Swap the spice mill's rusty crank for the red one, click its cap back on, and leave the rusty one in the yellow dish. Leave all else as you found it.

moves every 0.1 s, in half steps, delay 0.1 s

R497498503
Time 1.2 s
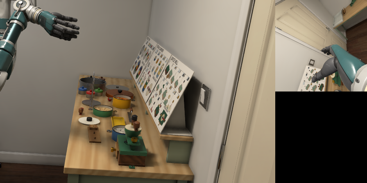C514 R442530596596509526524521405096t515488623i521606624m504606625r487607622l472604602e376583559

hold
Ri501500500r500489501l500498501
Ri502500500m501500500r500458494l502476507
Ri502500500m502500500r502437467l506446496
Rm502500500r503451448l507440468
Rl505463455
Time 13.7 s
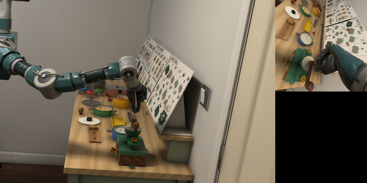C514 R510611610523597495520501598013t515533623i524560625m506561625r490543556l478542551e421589591

hold
hold
R496500501
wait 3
R484500504500502500500t503526490i497485494m500486494
R469504504500504500500t503522492i497487495m500489495
R446518501500508500500t502518494i497489496m500490496e450528449
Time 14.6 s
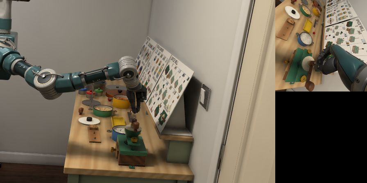C514 R509612610523597494520501598013t515532624i524560625m506561625r490543556l478542551e418592589

R429532500501510501500t502515496i498490497m500492497e430530434
R421552503501512501500t501513496i498491497m500493497
R423566506501512501500t501513496i498492497
R430578507503512503500t501512497i498493498m500495498
R439584505503514503500
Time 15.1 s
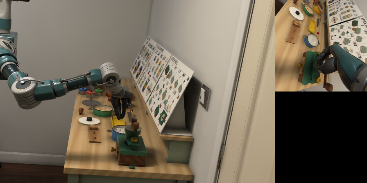C514 R491624610522597493530501595014t516531624i523560625m506560625r490543556l478542551e398598572

R446590504503514503500t501513496
R453592503501512501500
R465594503501512501500
R473594503501512501500
R481584504501510501500
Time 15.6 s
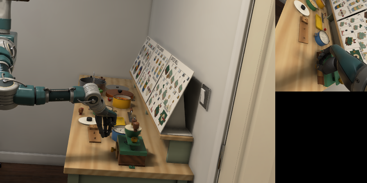C514 R479649611519598492541500591014t516531624i523560626m506561625r490543556l478542551e385598565

R489568502501506501500
R494548500
R497532500
R497518503
R497510503t500510497i499494498m500496498
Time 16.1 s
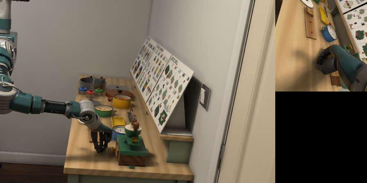C514 R477663611518598492544499590014t516531624i523560626m506561625r490543556l478542551e385602566

Rt500503499i500498499m500498499
Rt500499500i500501500m500501500
Ri500502500m500502500
Rt500499500i500503500m500502500
Rt501499500i500504501m500502500
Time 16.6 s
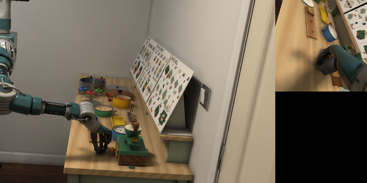C514 R477664611518598492544499590018t515528624i523561625m506562625r490543556l478542551e385602566

Rt501495500i500509501m500506500r500499501l500499501
Rt500488500i500517501m500511501r500499502
Rt499492500i500518500m500509500r500498506l501498505
Ri501516500r500499504l501499504
Ri501510500m500502500l501499506
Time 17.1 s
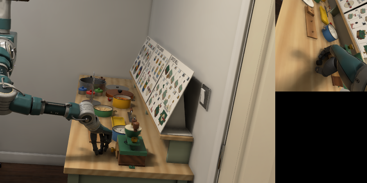C514 R477664611518598492544499590040t515519624i523575625m506573625r490541560l478540554e385602566

R497498503t500501500i501506500r500498503
R497490503i501503500r500498503l500499503
R499478501i501500500r500499503
R500452500497500497500i500495500l500500501
R501430499497498494500i500493501e498464489
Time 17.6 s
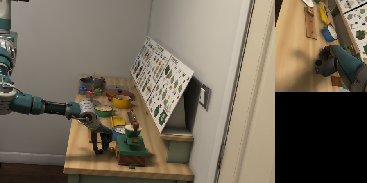C514 R477661611518598492544499590043t515520624i524581625m506574625r490539564l478539559e384600565

R507408496496496490500r500501501e500458489
R517398489495494488500i500497500r500501501e505466493
R530396483495492488500r500501501
R541400476493492487500
R551406469495492486500
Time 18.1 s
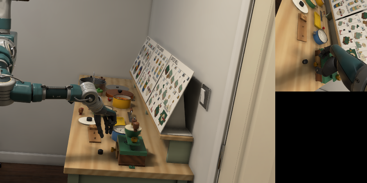C514 R483637607527596489540499592040t515520624i524574625m506574625r490540566l478539560e387593564

R558412465495494486500
R565420461493494487500
R571428459492492486500
R574440456493492487500
R572454457493494487500
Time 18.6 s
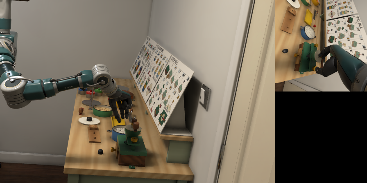C514 R501616597540591487533499594040t515520624i524575625m506574625r490540566l478539560e402595574

R556470467495496488500
R535482479496498493500
R515492489497498497500
hold
hold
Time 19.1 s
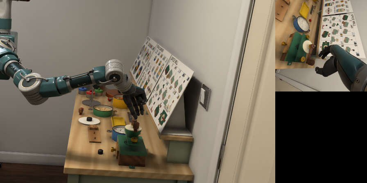C514 R513610590545588486530500595040t515520624i524575625m506574625r490540566l478539560e410593580

hold
R497510500
R497524497
R496538496
R494544497
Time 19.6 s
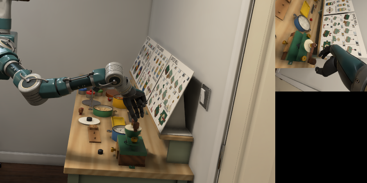C514 R513615589546588485530500595040t515520624i524575625m506574625r490540566l478539560e409595580

R496536498500500497500
R496522501t500502500i500498500m500497500
R496508501t500508500i500492500m500491500
R496502501t500511500i500488500m500488500
Rt500511500i500488500m500489500
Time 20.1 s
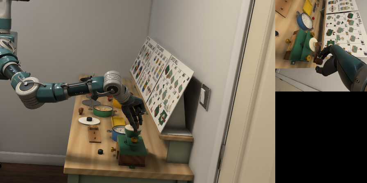C514 R513621589547587486530500595025t515526624i524567625m506566626r490540566l479539560e407597579

Rt500504500i500498500m500494500
Rt500504499i499496499m500498499
Rt502516495i498490497m500494497r500500498l500500498
Rt502519493i498488496m500492495r500500497l501500497
Rt502517494m500493496
Ri498487496m499493497r500500497l501501497
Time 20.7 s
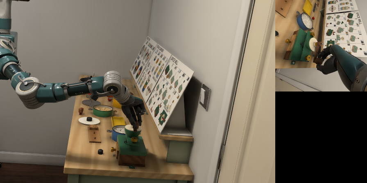C514 R513621589547587486530500595016t515531624i524565626m506560624r490540563l479539557e408597579

Rt502517495r500500497
Rt502518495m500493498l500500498
R497494503t502518494r500500497l500500498
R497488503
R497478503497500500500t501517495i498488497r500501497l500501498
R496470501t501516495m499494497l500501498
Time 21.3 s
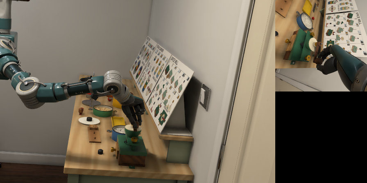C514 R513620589546587486530500595016t515531624i524565626m506560625r491540559l479540553e408596579

R494460503t501515496
R496456501t501514496i498489497m500494498r499501499l500501499
R496462501t502513496m500495498l500501499
R497474503m500496498r499501499
R496486504t502512496i498490497m500496498r500502499
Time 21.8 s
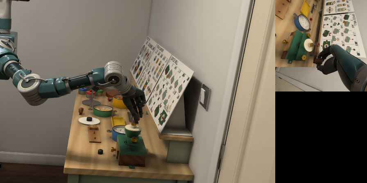C514 R512611589546587485530501595016t515531624i524564626m506560625r490542556l478542551e410593580

Rt502513496
Rt502515496i498489497m500495498
Rt503518494i498487496m500493497
R497496503t503519494
R495488510
